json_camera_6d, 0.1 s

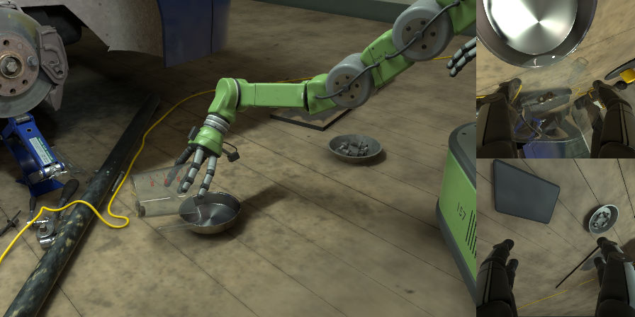R 627 -223 1254, -11 71 69, -99 -15 0, 126, tips 18 -74 147, 18 74 147, -18 74 147, -18 -74 147. L -125 66 1128, -44 88 -19, 45 3 -89, 114, tips 19 67 148, 18 -63 149, -18 -65 149, -18 57 152. Camera 698, -5 -88 -47
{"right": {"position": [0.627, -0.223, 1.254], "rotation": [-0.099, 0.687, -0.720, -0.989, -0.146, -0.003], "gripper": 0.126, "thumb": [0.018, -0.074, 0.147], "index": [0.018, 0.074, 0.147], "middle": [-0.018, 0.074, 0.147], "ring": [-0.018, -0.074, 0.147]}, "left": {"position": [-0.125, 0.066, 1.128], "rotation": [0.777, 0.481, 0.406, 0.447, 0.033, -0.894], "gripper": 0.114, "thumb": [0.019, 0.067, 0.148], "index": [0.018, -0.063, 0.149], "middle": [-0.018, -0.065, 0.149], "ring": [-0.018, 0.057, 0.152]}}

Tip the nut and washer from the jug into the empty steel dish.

{"right": {"position": [0.628, -0.223, 1.254], "rotation": [-0.100, 0.687, -0.720, -0.989, -0.147, -0.003], "gripper": 0.126, "thumb": [0.018, -0.074, 0.147], "index": [0.018, 0.074, 0.147], "middle": [-0.018, 0.074, 0.147], "ring": [-0.018, -0.074, 0.147]}, "left": {"position": [-0.120, 0.065, 1.133], "rotation": [0.739, 0.549, 0.392, 0.449, 0.032, -0.893], "gripper": 0.099, "thumb": [0.018, 0.046, 0.152], "index": [0.018, -0.027, 0.152], "middle": [-0.018, -0.037, 0.152], "ring": [-0.018, 0.019, 0.152]}}
